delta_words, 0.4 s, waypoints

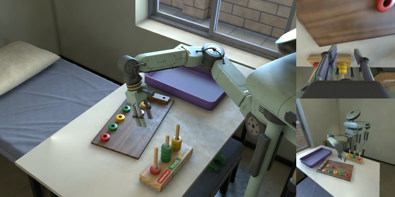R 9 963 1111, 28 94 -20, 58 0 81, 50. Base. Camera 1065, 1 61 79, 100 -2 0

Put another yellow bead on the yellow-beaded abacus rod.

R left 118 down 37 away 104 tipaway 0 B500500500
